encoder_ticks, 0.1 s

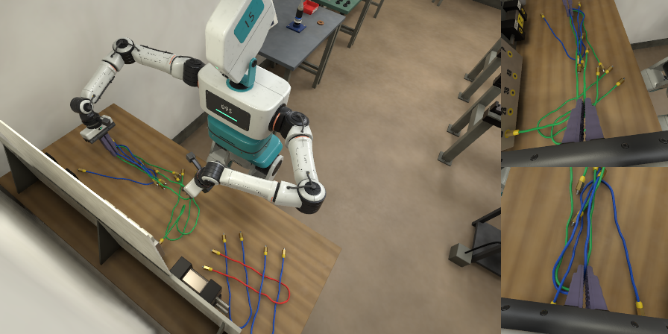R joints 105 76 -119 91 -71 73 -85, 421 -425 39, -2 26 -97, 100 7 0, 5. L joints 97 39 -94 113 -75 59 -19, 403 11 148, 0 -50 -87, -100 0 0, 5. Torso joints 329. Base. Camera 767 444 1095, -51 -26 -82, -56 83 9
3239,2918,690,3083,1237,2879,1081,5,3150,2495,973,3337,1189,2721,1827,5,329,0,0,2048

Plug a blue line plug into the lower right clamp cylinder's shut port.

3239,2918,689,3083,1236,2879,1081,0,3152,2505,977,3338,1197,2730,1819,0,329,0,0,2048
